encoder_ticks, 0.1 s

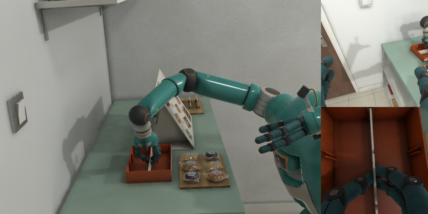R joints 134 56 -106 76 -74 100 59, 569 -261 34, -18 -37 -91, -95 30 7, 0, tips 0 -8 145, 12 7 146, -12 7 146. L joints 24 84 69 133 101 -77 108, 404 301 313, 83 -42 -35, -49 -86 -14, 126, tips 0 75 145, 12 -74 147, -12 -74 147. Torso joints 356. Base. Camera 839 1078 671, -22 -93 -30, -97 25 -6
3572,2682,839,2915,1203,3183,2718,0,0,-8,145,12,7,146,-12,7,146,2321,3007,2838,3562,3193,1167,3275,126,0,75,145,12,-74,147,-12,-74,147,356,0,0,2048

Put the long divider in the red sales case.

3572,2683,839,2915,1203,3183,2718,0,0,-6,144,12,6,146,-12,5,145,2322,3007,2837,3562,3193,1168,3276,126,0,75,145,12,-74,147,-12,-74,147,356,0,0,2048
